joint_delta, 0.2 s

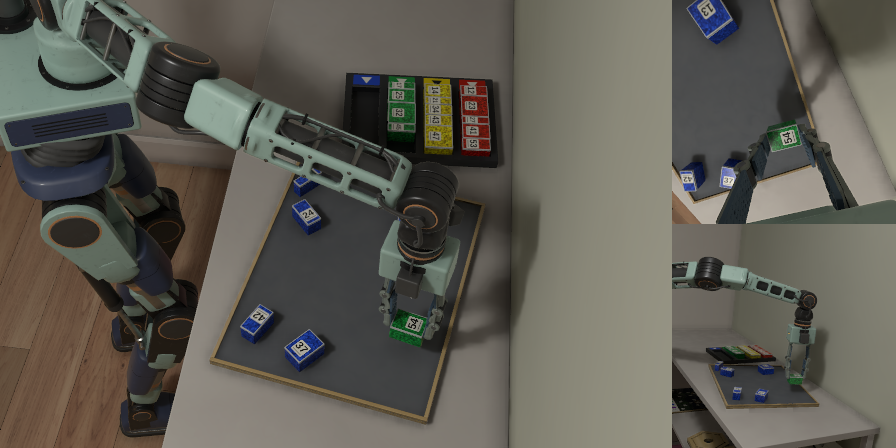R joints -106 -75 -122 48 -57 78 -87, 431 -546 89, 0 0 -100, 81 -59 0, 49. Torso joints 425. Base. Camera 113 -1249 1288, 17 59 -79, 97 -25 2

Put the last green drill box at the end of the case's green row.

R512549487601527470712494 B500500500
